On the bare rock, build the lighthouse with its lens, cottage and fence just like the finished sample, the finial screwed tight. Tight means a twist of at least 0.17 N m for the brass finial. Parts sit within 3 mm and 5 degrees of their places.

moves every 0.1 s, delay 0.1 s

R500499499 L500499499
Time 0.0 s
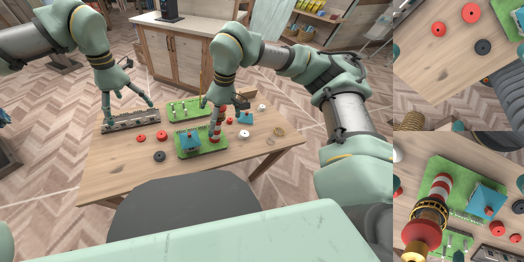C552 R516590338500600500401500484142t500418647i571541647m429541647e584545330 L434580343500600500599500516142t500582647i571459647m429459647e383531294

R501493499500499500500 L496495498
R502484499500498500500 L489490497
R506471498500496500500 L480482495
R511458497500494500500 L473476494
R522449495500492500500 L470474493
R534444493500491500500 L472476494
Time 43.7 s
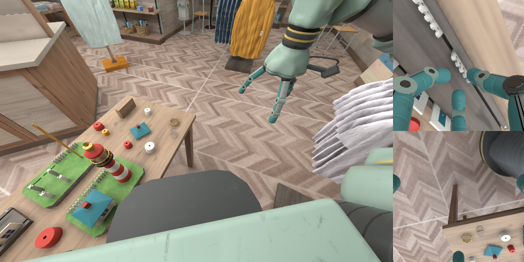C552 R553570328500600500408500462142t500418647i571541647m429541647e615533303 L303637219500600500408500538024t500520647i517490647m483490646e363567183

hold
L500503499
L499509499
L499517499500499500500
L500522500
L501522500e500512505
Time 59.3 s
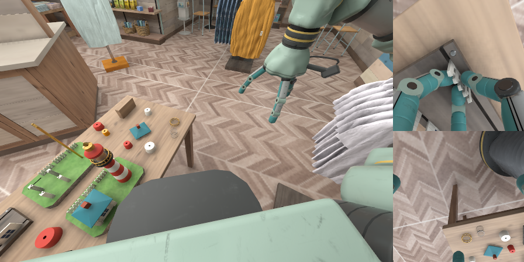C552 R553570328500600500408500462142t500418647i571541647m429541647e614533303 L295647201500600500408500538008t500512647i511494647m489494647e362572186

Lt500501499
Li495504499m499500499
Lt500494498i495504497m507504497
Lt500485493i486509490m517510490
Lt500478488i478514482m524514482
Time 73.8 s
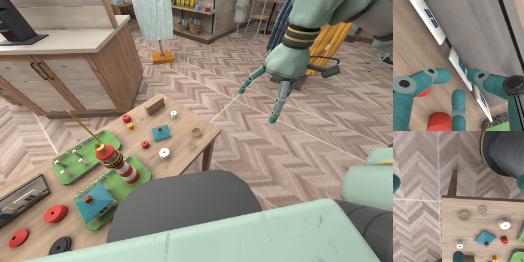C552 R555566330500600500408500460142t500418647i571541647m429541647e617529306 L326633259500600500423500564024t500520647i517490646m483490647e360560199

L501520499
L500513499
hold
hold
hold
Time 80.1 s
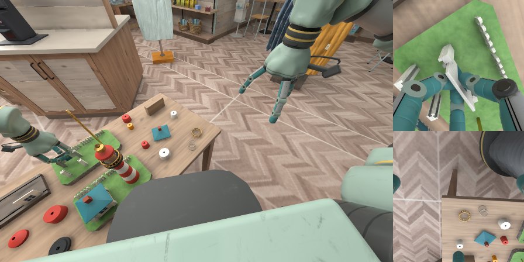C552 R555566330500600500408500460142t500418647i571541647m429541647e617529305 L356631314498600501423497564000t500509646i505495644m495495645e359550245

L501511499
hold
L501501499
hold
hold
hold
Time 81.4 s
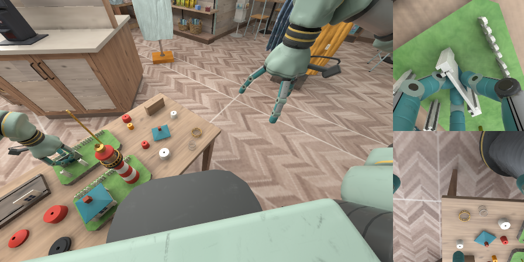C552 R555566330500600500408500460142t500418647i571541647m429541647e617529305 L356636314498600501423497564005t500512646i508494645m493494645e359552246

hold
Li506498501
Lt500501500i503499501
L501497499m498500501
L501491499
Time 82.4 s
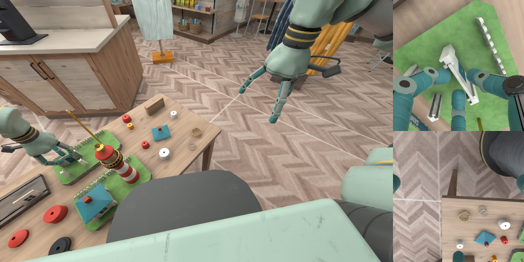C552 R555566330500600500408500460142t500418647i571541647m429541647e617529305 L356630313498600502423497564023t500520647i517490646m483490647e358550244

L475478444
L472489435499501499500
L470499432
L471507433
L474513440499500499500
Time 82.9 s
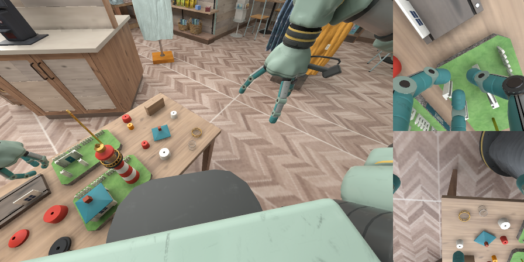C552 R555566330500600500408500460142t500418647i571541647m429541647e617529305 L348622294498600501423498564023t500520647i517490646m483490647e356551224

L478517449499500499500
L484519462
L489519474
L495514485
hold
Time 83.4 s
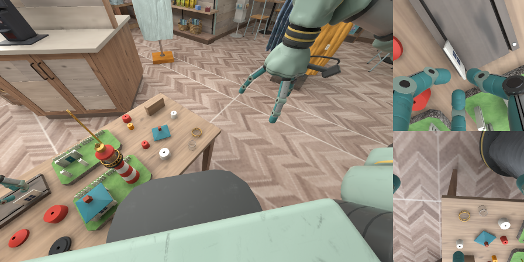C552 R555566330500600500408500460142t500418647i571541647m429541647e617529306 L340627277500600501424499564023t500520647i517490646m483490647e358556209

hold
hold
hold
L501503500
L501509500499500499500
L501517500
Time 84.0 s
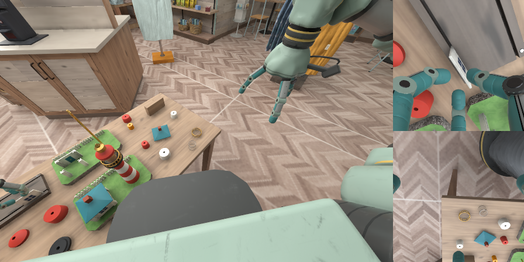C552 R555566330500600500408500460142t500418647i571541647m429541647e617529306 L339630274499600500424499564023t500520647i517490646m483490647e358556207

L501522499
L500523499
L501520499
L501513499
L501506499
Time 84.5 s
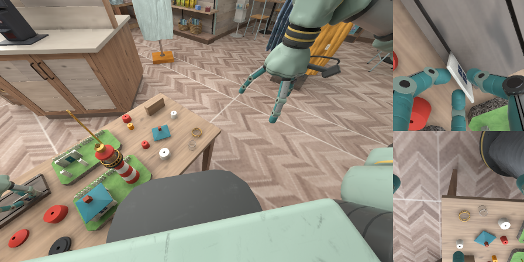C552 R555566330500600500408500460142t500418647i571541647m429541647e617529306 L339638274501600499424501565023t500520647i517490646m483490647e357556211

hold
hold
hold
Lt500495500i497503500m505503500
hold
Lt500495500i496502500m505503499
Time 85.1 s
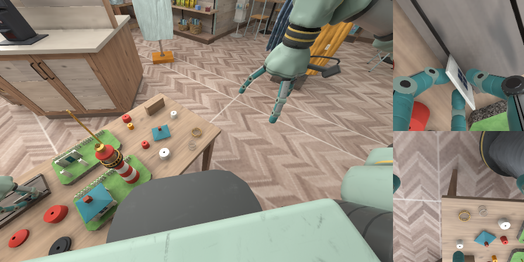C552 R555566330500600500408500460142t500418647i571541647m429541647e617529306 L339640274500600499424501564019t500517647i516491646m484491647e357556211

Lt500495500i496502500m505503499
Lt500495500i496502500m505503500
Lt500495500i496502500
Lt500499500i496502500m502501500
Li496503500m499500500
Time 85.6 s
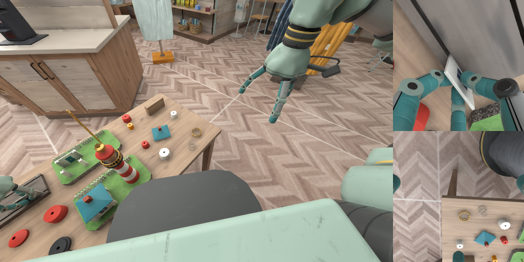C552 R555566330500600500408500460142t500418647i571541647m429541647e617529306 L339640274500600499424501564007t500511647i510493647m490494647e357556211

Lt500501499i495503499m499500499
Li495504499
Lt500495498i496503497m505503497
Lt500486493i488508491m515509491
Lt500479489i480513484m523514484
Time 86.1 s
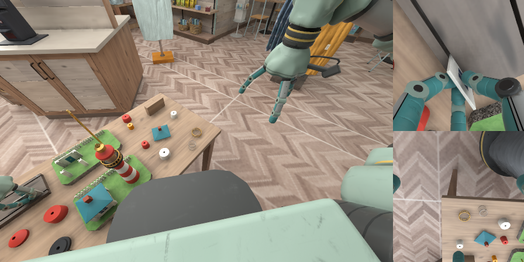C552 R555566330500600500408500460142t500418647i571541647m429541647e617529306 L339640274500600499424501564003t500512647i506495646m492495646e357556211

Lt500478487i477515481m524515481
L501495499m523514482
L501488500t500480488
L503478501
L506467503
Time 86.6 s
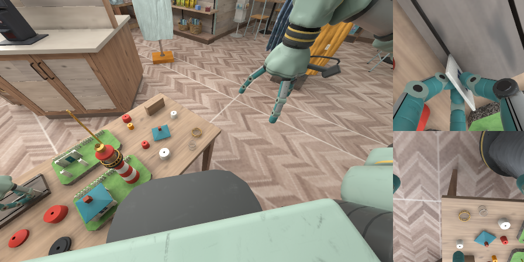C552 R555566330500600500408500460142t500418647i571541647m429541647e617529306 L339639274500600499424501564000t500510646i505496645m495496645e357556211

L513458510
L523453520
L534454530
L544459538
L550467543
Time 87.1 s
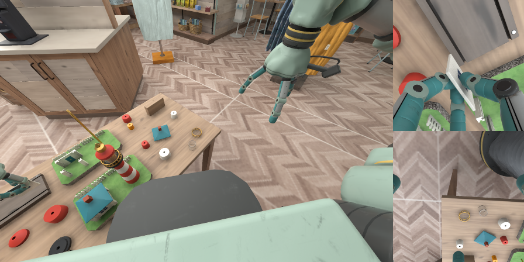C552 R555566330500600500408500460142t500418647i571541647m429541647e617529306 L345624281500600500424500565000t500510646i505496645m495496645e357555211

L554474547e499485546
L552484546e500484550
L548493542e502483549
L539502533e502489541
L529509524
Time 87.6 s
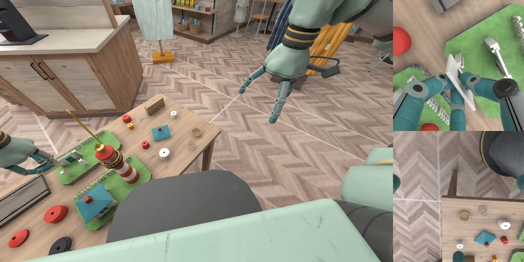C552 R555566330500600500408500460142t500418647i571541647m429541647e617529306 L364617298500600499424500565000t500510646i505496645m495496645e356550227

L518511514
L510509507
hold
hold
L501499499501500500500
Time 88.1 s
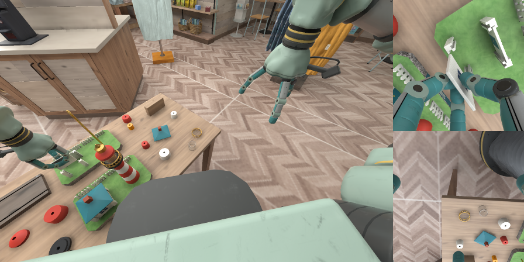C552 R555566330500600500408500460142t500418647i571541647m429541647e617529305 L370621303500600499424501564000t500510646i505496645m495496645e357549235

hold
hold
hold
L500502498501500502500
L500505498502499503500
L500507498
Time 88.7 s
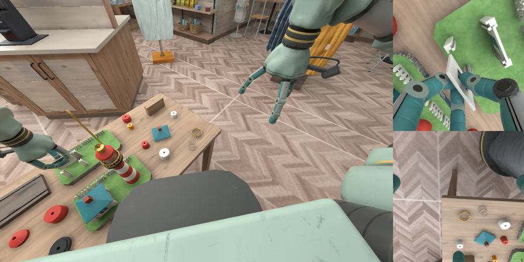C552 R555566330500600500408500460142t500418647i571541647m429541647e617529305 L370621303500600500424500564000t500510646i505496645m495496645e357549234

L501506498
L501504498501500501500
L501504498
L501503499
L500503499
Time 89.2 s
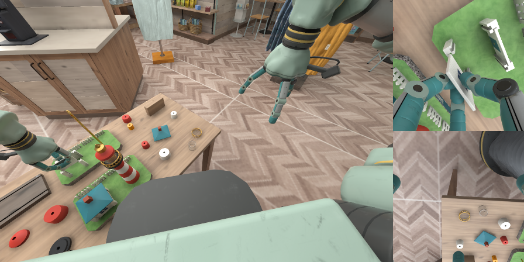C552 R555566330500600500408500460142t500418647i571541647m429541647e617529305 L370623303498600502423497564000t500510646i505496645m495496645e357550234

hold
hold
L501500499
hold
hold
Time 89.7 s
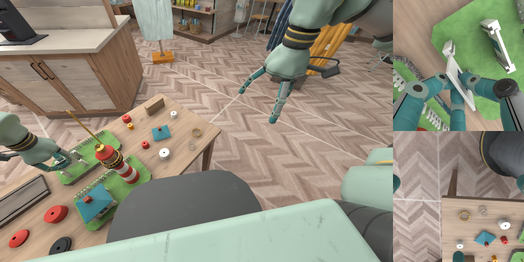C552 R555566330500600500408500460142t500418647i571541647m429541647e617529305 L370625303497600502423497564000t500510646i505496645m495496645e357550234

hold
L501500499
L501503499
L501510499
L501517499
L501522499
L501524500
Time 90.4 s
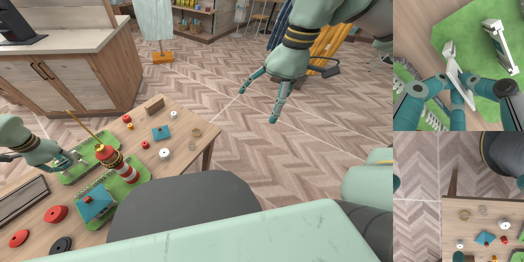C552 R555566330500600500408500460142t500418647i571541647m429541647e617529305 L370627303497600502423497564000t500510646i505496645m495496645e357551234

L501522499
L501518499
L500512499500500500500
hold
hold
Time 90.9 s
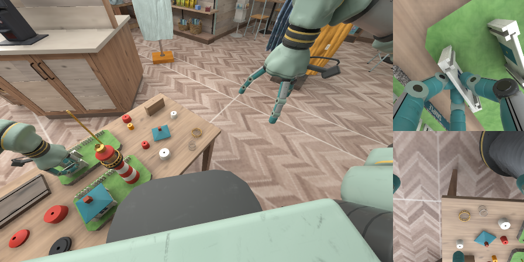C552 R555566330500600500408500460142t500418647i571541647m429541647e617529305 L370636303497600502423497564000t500510646i505496645m495496645e357553236

hold
L501499499
hold
Lt500485492i482511487m517511488
Lt500495497i493504496m506504496
Lt500501500i501500500m499500500
Lt500502500i502499500m498499500
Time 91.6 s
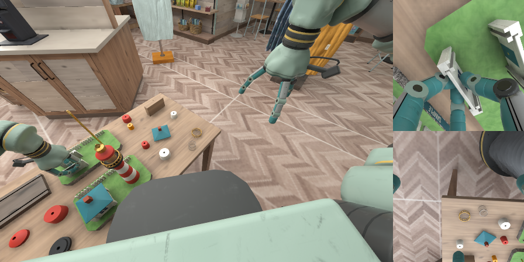C552 R555566330500600500408500460142t500418647i571541647m429541647e617530306 L370636303497600502423497564001t500511646i506496646m494495645e357554237

Lt500503500i503498500m497499500
Lt500503500i503498500m497498500
Lt500508500i509495500m492496501
Lt500506500m492496501
Li507497501
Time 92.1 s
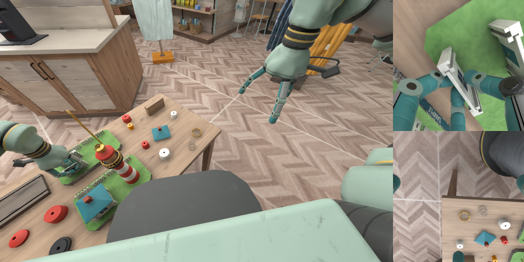C552 R555566330500600500408500460142t500418647i571541647m429541647e617529305 L370637303498600502423497564011t500516647i510493646m490493645e357554237

Lm496499501
L501497499
L500491499
L500482499
L498470497
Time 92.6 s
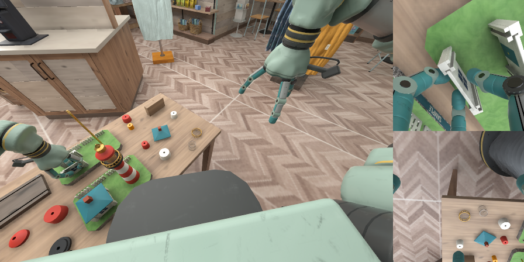C552 R555566330500600500408500460142t500418647i571541647m429541647e617529305 L370636302498600502423497564023t500520647i517490647m483490646e357553236

L494462492
L481463479
L468469465
L456479453
L450487447
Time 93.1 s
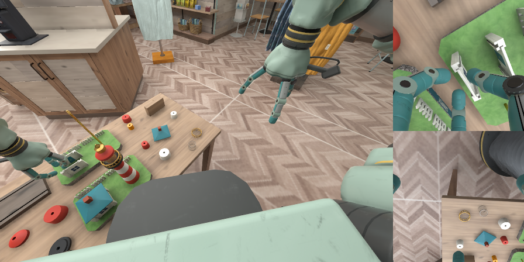C552 R555566330500600500408500460142t500418647i571541647m429541647e617529305 L365625298497600502423497564023t500520647i517490647m483490647e356552228

L447493444499500499500
L446496444e507513451
L446498444e508515455
L447500444
L447503443499501500500
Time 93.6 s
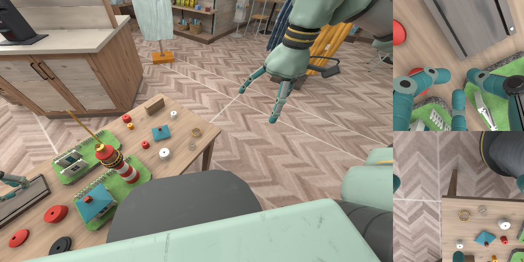C552 R555566330500600500408500460142t500418647i571541647m429541647e617529306 L343621276499600501423498564023t500520647i517490647m483490647e358556208

L448505443
L448507443499501500500
L449509445499500500500
L453512450e505504487
L460513457e501504495
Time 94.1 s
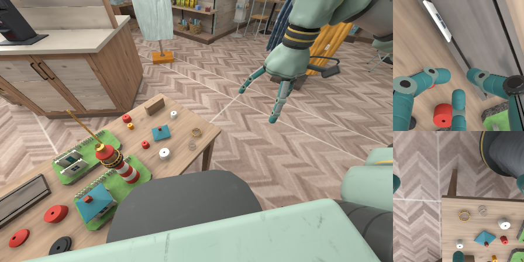C552 R555566330500600500408500460142t500418647i571541647m429541647e617529306 L323624255500600501424499565023t500520647i517490647m483490647e361559196

L470515467500500500500e500505499
L479515477
L489511487500500500500
L495506493
hold
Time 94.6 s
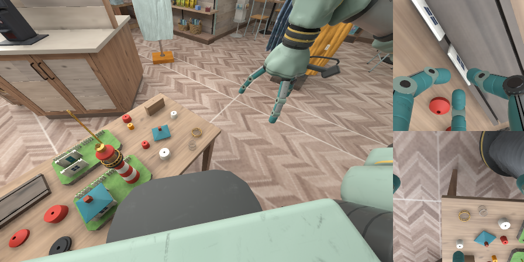C552 R555566330500600500408500460142t500418647i571541647m429541647e617529306 L313630244500600500424500565023t500520647i517490647m483490647e362560194

hold
hold
L500503499
L500509499
L500516499
L501522499
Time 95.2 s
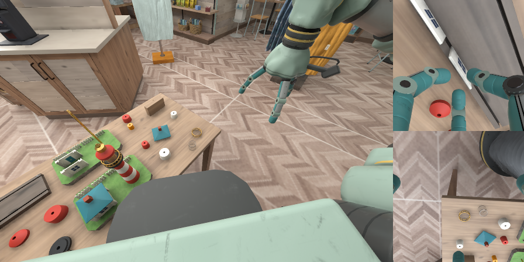C552 R555566330500600500408500460142t500418647i571541647m429541647e617529306 L313632244500600500424500564023t500520647i517490647m483490647e362560194

L501523499
L501520499
L501513499500500501500
hold
hold
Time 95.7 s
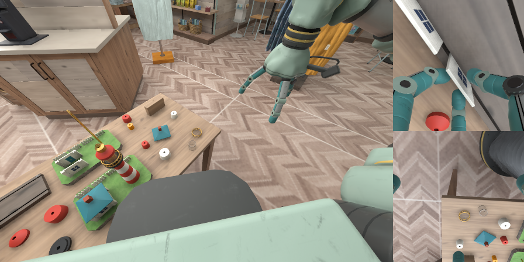C552 R555566330500600500408500460142t500418647i571541647m429541647e617529306 L313640244500600500424500565023t500520647i517490647m483490647e361561196

hold
hold
Lt500496500i496502500m504502500
Lt500495500i496503500
Lt500495500i495503500m505502500
Lt500495500i495503500m505503500
